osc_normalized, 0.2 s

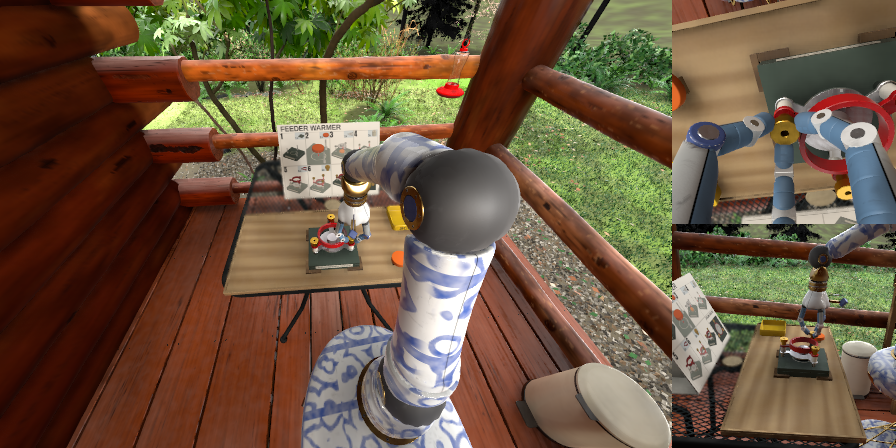R 451 7 845, 0 0 -100, 72 70 0, 21, tips 0 -18 146, 16 10 146, -16 9 146. Camera 19 137 1378, 67 -12 -73, -18 -98 0

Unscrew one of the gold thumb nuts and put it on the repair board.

[0.000, 0.000, 0.000, 0.001, -0.002, 0.717, 0.92, 0.000, 0.000, 0.000, 0.000, 0.000, 0.000, 0.000, 0.000, 0.000]
